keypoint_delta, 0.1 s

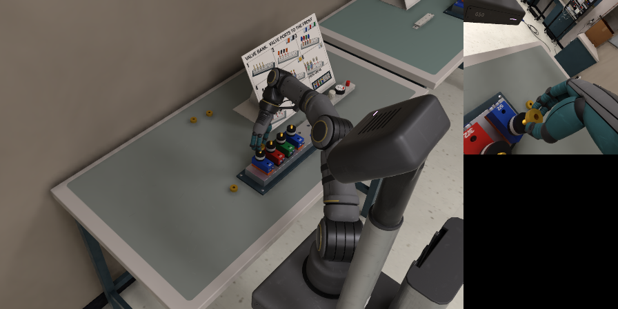R 92 1037 1059, 0 100 0, -60 0 -80, 19, tips 13 24 104, 20 55 105, 6 55 105. Base. Camera 1173, 0 71 70, 100 0 0

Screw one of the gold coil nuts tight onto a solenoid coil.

R501506501489501488507501512t500511497i499495499m500494498 B500500500
